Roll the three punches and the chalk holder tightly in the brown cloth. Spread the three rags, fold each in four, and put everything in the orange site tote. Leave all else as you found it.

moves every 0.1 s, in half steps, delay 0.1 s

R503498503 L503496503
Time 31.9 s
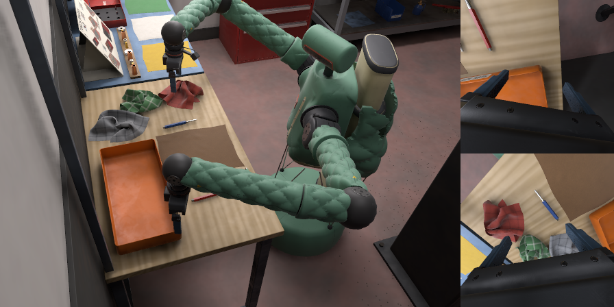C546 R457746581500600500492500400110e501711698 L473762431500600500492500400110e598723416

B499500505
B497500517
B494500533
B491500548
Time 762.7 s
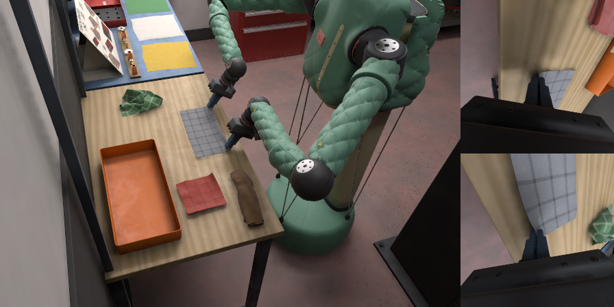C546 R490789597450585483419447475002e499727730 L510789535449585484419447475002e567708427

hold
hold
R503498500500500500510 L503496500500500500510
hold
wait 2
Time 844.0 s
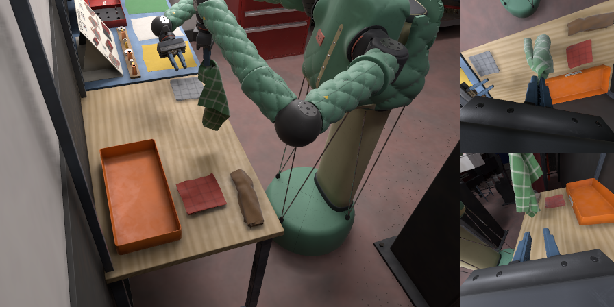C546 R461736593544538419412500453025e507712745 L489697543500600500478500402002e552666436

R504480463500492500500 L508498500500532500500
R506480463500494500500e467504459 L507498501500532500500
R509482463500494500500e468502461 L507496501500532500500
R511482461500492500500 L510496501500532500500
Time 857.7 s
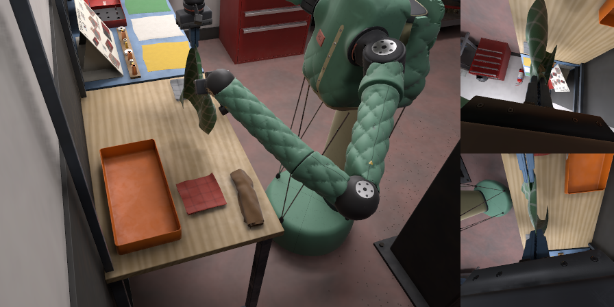C546 R477689557500600500410500457002e478640683 L487713533476562575404497471002e594708413

R502492504 L501500501
hold
L501500501499500499525
hold
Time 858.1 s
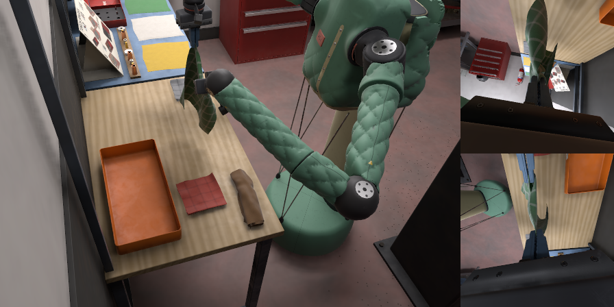C546 R477688557500600500410500457002e478639683 L487713533476562575404497472002e594708413

hold
hold
hold
hold
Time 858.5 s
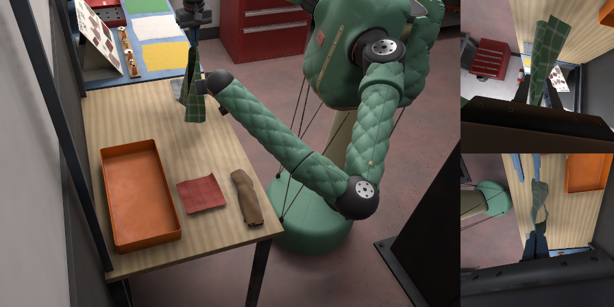C546 R477688557500600500410500456002e478639683 L487714533476562575404498472027e594708413

hold
hold
L502498507
hold
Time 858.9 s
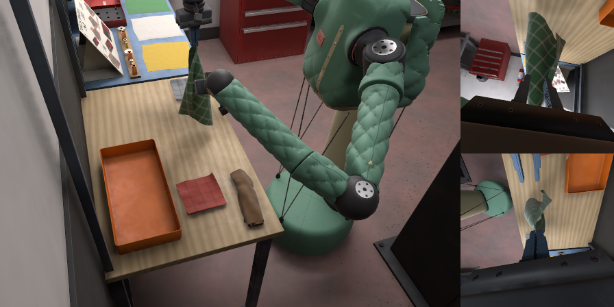C546 R477688557500600500410500456002e478639683 L487714533476562575404498471027e594708413

L502496507
L502496504
hold
hold
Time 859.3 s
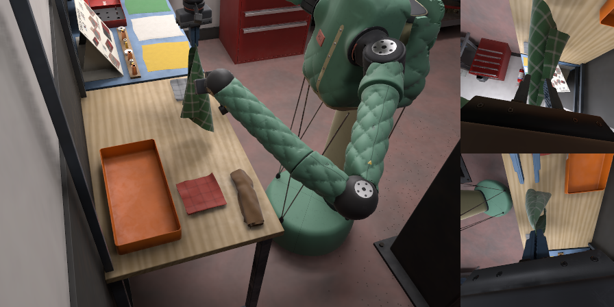C546 R477688557500600500410500456002e478639683 L487714533476562575404498472027e594708413

hold
hold
hold
hold
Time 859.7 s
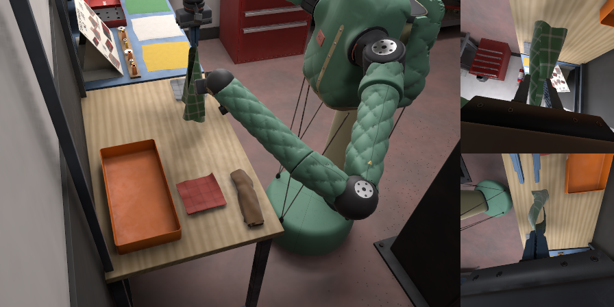C546 R477688557500600500410500456002e478639683 L487714533476562575404498472027e594708413

hold
hold
hold
hold
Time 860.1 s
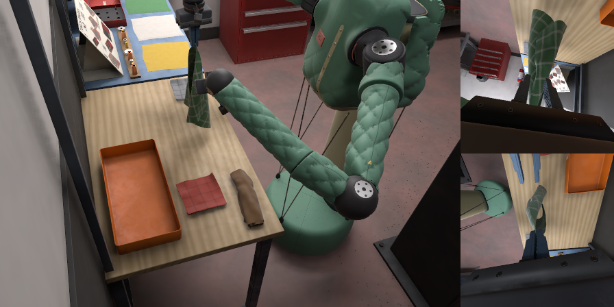C546 R477688557500600500410500456002e478639683 L487714533476562575404498472027e594708413

hold
hold
hold
hold
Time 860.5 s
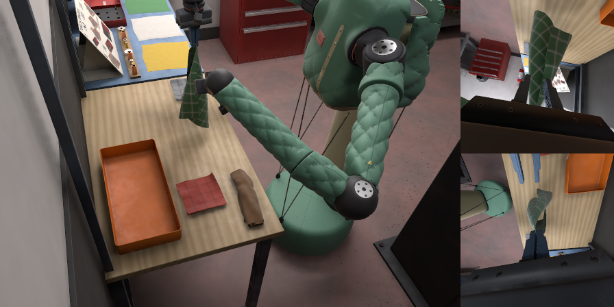C546 R477688557500600500410500456002e478639683 L487714533476562575404498472027e594708413

hold
hold
hold
hold
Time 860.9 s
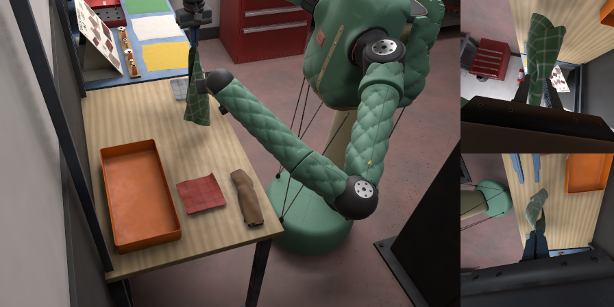C546 R477688557500600500410500456002e478639683 L487714533476562575404498472027e594708413

hold
hold
hold
hold
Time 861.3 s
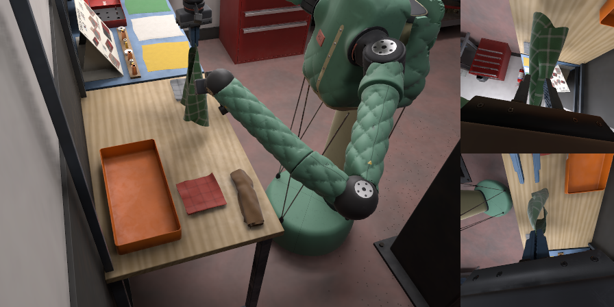C546 R477688557500600500410500456002e478639683 L487714533476562575404498472027e594708413

hold
hold
hold
hold
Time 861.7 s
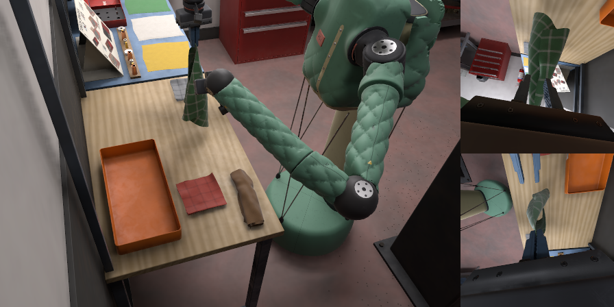C546 R477688557500600500410500456002e478639683 L487714533476562575404498472027e594708413

hold
hold
hold
hold
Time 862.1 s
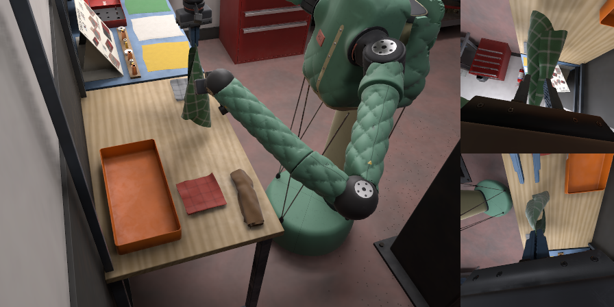C546 R477688557500600500410500456002e478639683 L487714533476562575404498472027e594708413

hold
hold
hold
hold
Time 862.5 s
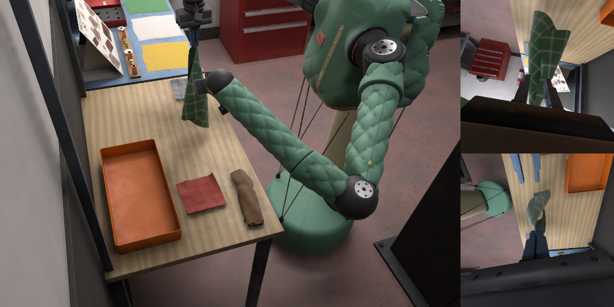C546 R477688557500600500410500456002e478639683 L487714533476562575404498472027e594708413

hold
hold
hold
hold
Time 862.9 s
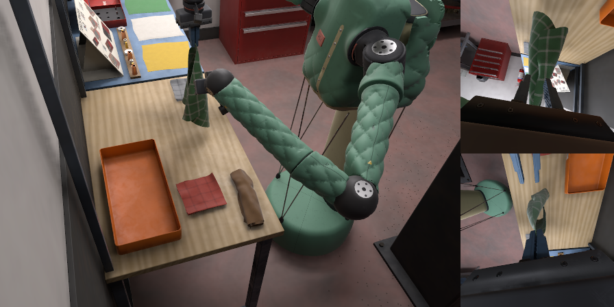C546 R477688557500600500410500456002e478639683 L487714533476562575404498472027e594708413

hold
hold
hold
hold
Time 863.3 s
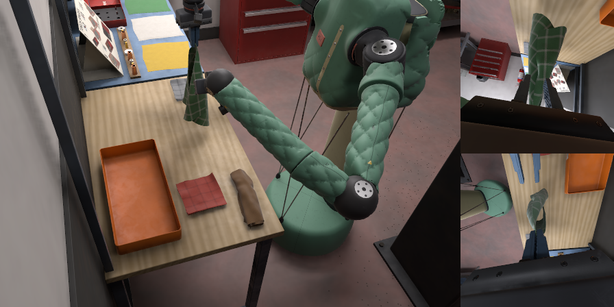C546 R477688557500600500410500456002e478639683 L487714533476562575404498472027e594708413

hold
hold
hold
hold
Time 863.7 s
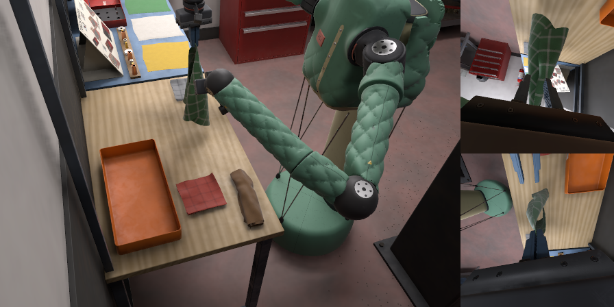C546 R477688557500600500410500456002e478639683 L487714533476562575404498472027e594708413

hold
hold
hold
hold
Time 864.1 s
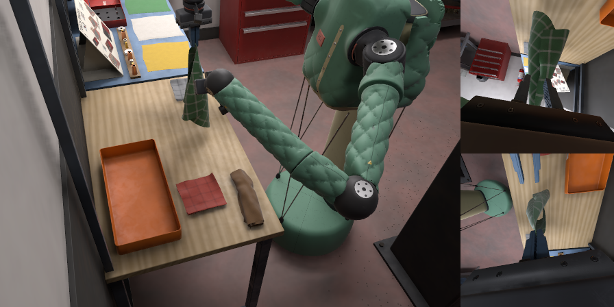C546 R477688557500600500410500456002e478639683 L487714533476562575404498472027e594708413

hold
hold
hold
hold
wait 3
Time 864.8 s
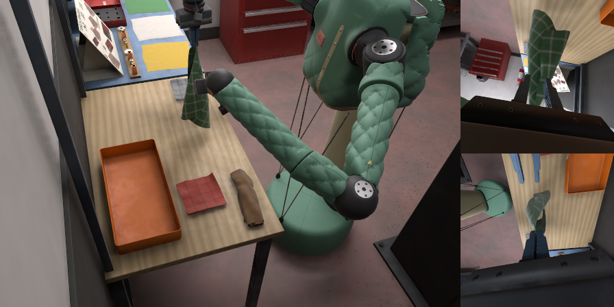C546 R477688557500600500410500456002e478639683 L487714533476562575404498472027e594708413

hold
hold
hold
hold
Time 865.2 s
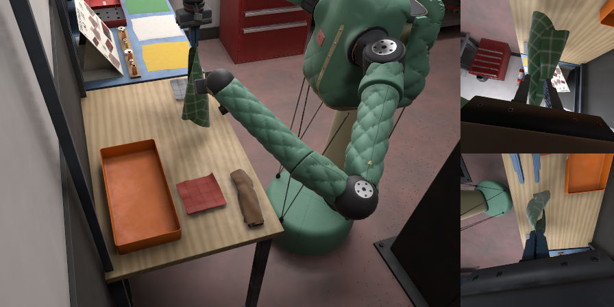C546 R477688557500600500410500456002e478639683 L487714533476562575404498472027e594708413

hold
hold
hold
hold
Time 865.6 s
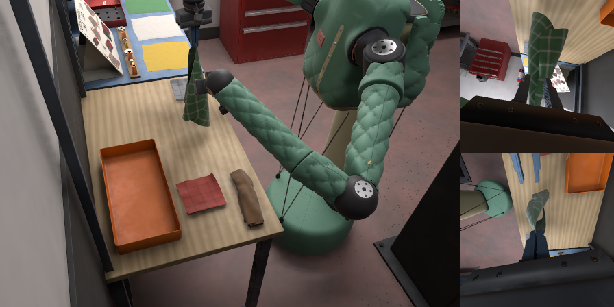C546 R477688557500600500410500456002e478639683 L487714533476562575404498472027e594708413

hold
hold
hold
hold
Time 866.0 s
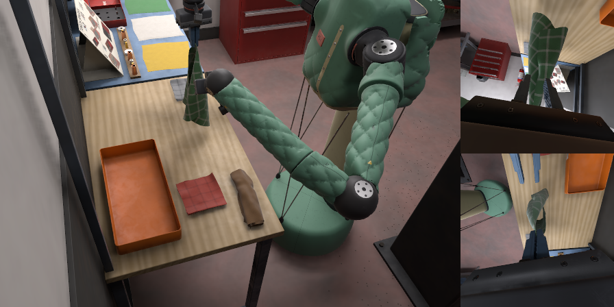C546 R477688557500600500410500456002e478639683 L487714533476562575404498472027e594708413

hold
hold
R502498504500502500500 L503508494500500500496
R503498503500506500500 L505518486
R504496504500516500500 L503520484501498501500
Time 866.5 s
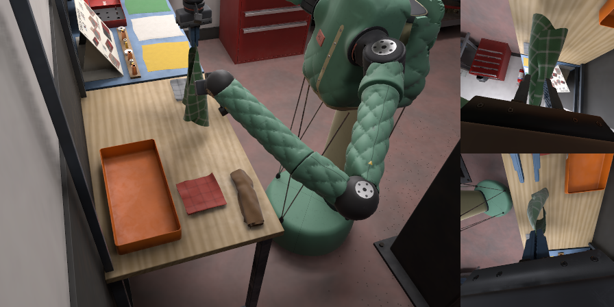C546 R477688557500600500410500457002e478639683 L487715532476562575404498471024e594708413

R507496504500522500500 L502514489504498501500
R506496505500528500500 L500514492504500501500
R506498505499530501500 L500516492504500501500
R506498505499530501500 L499518489507500501500
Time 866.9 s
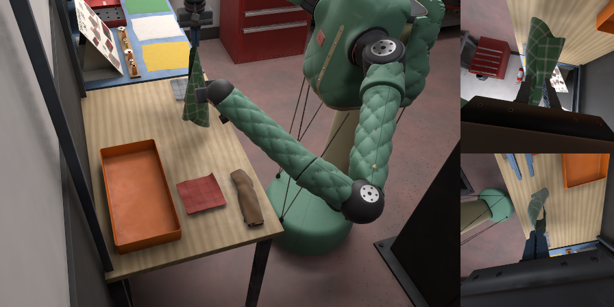C546 R478688557500600500404500473002e478638683 L487719529475560576404498471023e598711412

R507498507500530500500 L499518486507498501500
R509496505500532500500e501492493 L498520485507498501500
R507496504500532500500e501492493 L499518486507500501500
R507496504500530500500e501494493 L499518489507500501500
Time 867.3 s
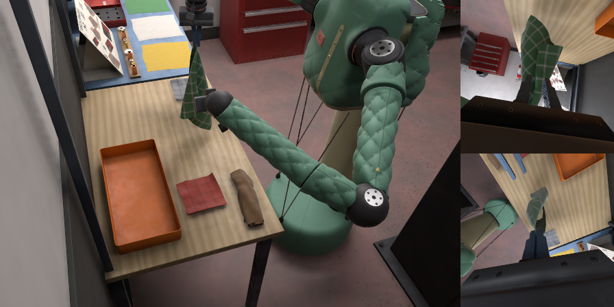C546 R479688558500600500400500495002e479636684 L487724526475556579405499470023e603714412

R507498504500530500500 L499518489507500501500
R509496505500530500500 L498518487506498503500
R507498507500530500500 L498520487507498501500
R507498507500530500500 L498520490507500501500e506516503
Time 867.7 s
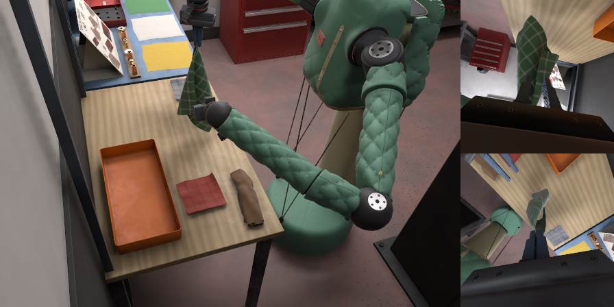C546 R480688558500600501402500517002e480634684 L486728522473551582405499469023e606717411

R507498504500530500500 L497518492506500503500
R507496504499530501500 L496518496506500503500
R507496504499530501500 L495520503507500501500
R506496505500530500500 L492518512509500502500
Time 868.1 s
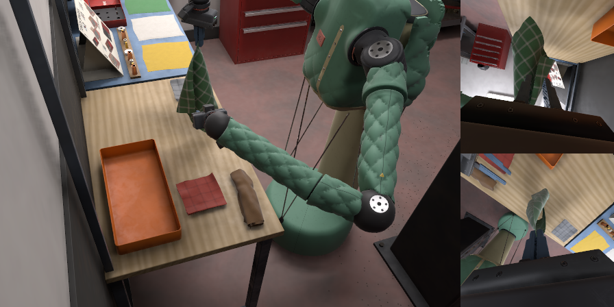C546 R481688558499600500407499538002e481632685 L485733521473547584405500470023e609720412

R506496505499532499500 L489520515509498502500
R509498505499532499500e501492493 L488518516506498503500
R509498505500530500500 L490518518506500503500
R509496505500530500500 L491516516506500503500
